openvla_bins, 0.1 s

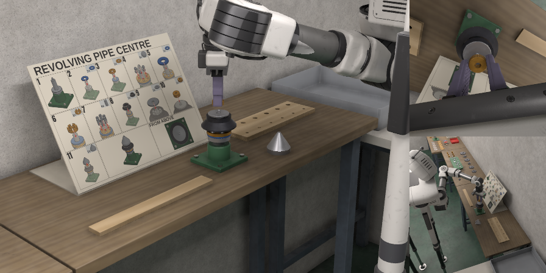R 31 -88 1588, 1 93 37, -8 37 -93, 27. Base. Camera 1524, -2 -93 -37

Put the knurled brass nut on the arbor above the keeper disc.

128 128 128 128 128 128 48 128 128 128
